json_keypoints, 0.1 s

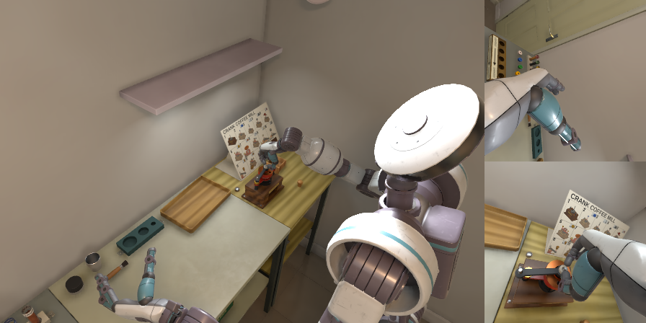R 667 -322 978, 0 1 -100, 94 -33 -1, 5, tips 24 39 134, 27 73 135, 9 55 81. L 540 543 1252, 88 -47 11, -47 -80 36, 119, tips 21 14 152, 30 -130 154, 6 -130 154. Base. Camera 38 754 2001, 46 -63 -63, -79 -62 4
{"right": {"points": [667.5, -323.9, 1097.5, 655.6, -318.1, 977.6, 679.0, -326.3, 977.5], "thumb": [24.1, 38.7, 133.5], "index": [27.2, 72.5, 135.3], "middle": [8.7, 55.2, 81.1]}, "left": {"points": [434.8, 598.8, 1238.7, 507.1, 486.7, 1276.6, 573.0, 598.5, 1227.0], "thumb": [21.4, 13.5, 151.9], "index": [29.9, -129.6, 153.6], "middle": [5.8, -130.1, 154.5]}, "base": [0.0, 0.0, 0.000]}

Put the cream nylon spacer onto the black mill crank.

{"right": {"points": [667.7, -323.8, 1097.5, 655.7, -318.1, 977.6, 679.1, -326.3, 977.5], "thumb": [24.1, 37.7, 133.5], "index": [27.2, 73.5, 135.3], "middle": [8.7, 55.2, 80.0]}, "left": {"points": [434.7, 599.0, 1238.6, 506.9, 486.8, 1276.4, 572.9, 598.7, 1226.8]}, "base": [0.0, -0.1, 0.000]}
